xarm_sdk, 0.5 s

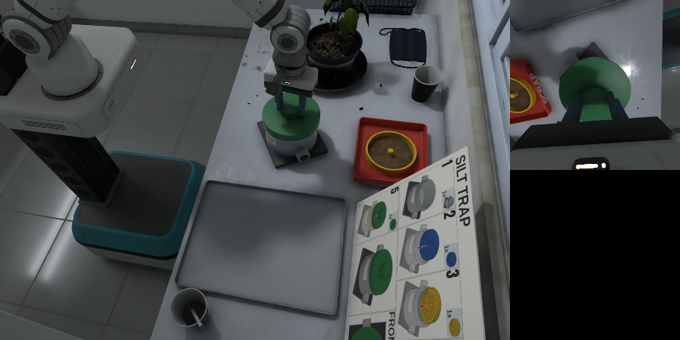R 640 0 124, -1 1 -100, -99 16 1, 44. Base. Camera 746 -618 819, -19 51 -84, 97 21 -9
arm.set_servo_cartesian([640.5, -0.4, 123.7, 179.5, 0.4, -99.3])
arm.set_gripper_position(342)
base.move(0.0, 0.0, 0.0)

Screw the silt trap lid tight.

arm.set_servo_cartesian([641.9, 1.1, 123.2, 180.0, 0.0, -163.4])
arm.set_gripper_position(270)
base.move(0.2, 0.0, 0.0)
